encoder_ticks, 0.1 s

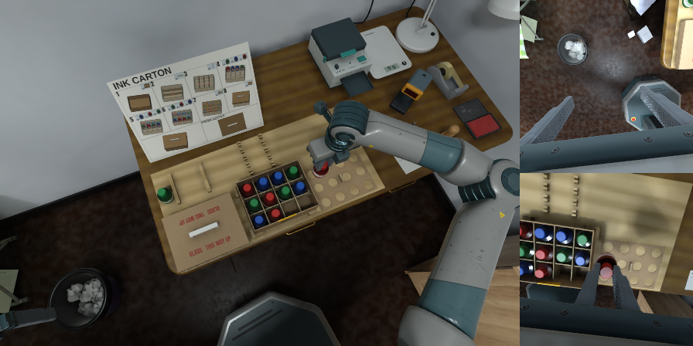R joints 89 65 -80 111 -88 99 52, 540 -405 169, 1 -1 -100, -11 -99 1, 24. L joints 106 65 -81 112 106 -109 50, 498 392 299, 0 0 -100, 0 -100 0, 128. Torso joints 597. Base. Camera 358 -89 993, 28 -16 -95, -48 -88 1
3056,2793,1141,3305,1045,3169,2636,24,3258,2789,1127,3326,3255,806,2622,128,597,0,0,2048

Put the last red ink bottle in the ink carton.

3064,2750,1136,3393,1069,3165,2768,1,3260,2789,1128,3325,3256,804,2622,128,595,0,0,2048
